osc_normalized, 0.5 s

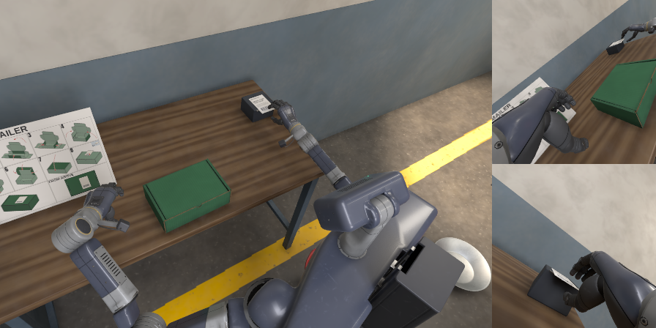R 666 -513 82, 83 -20 -51, 50 -12 86, 35, tips 15 22 124, 21 72 125, 4 72 125, -12 72 122, -27 75 109. L 615 285 189, 18 -31 -93, -67 66 -34, 70, tips 15 -4 124, 21 -89 125, 4 -89 125, -13 -90 122, -28 -92 108. Base. Camera -3 489 1085, 40 -52 -75, -72 -69 9

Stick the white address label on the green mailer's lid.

[0.186, -0.040, -0.028, -0.004, -0.014, -0.001, 0.27, 0.000, 0.000, 0.000, 0.000, 0.000, 0.000, 0.000, 0.000, 0.000, 0.000, 0.000, 0.000, 0.000, 0.000, 0.000, 0.000, 0.000, 0.000, 0.000, 0.000, 0.000, -0.48, 0.000, 0.000, 0.000, 0.000, 0.000, 0.000, 0.000, 0.000, 0.000, 0.000, 0.000, 0.000, 0.000, 0.000, 0.000, 0.000, 0.000, 0.000]
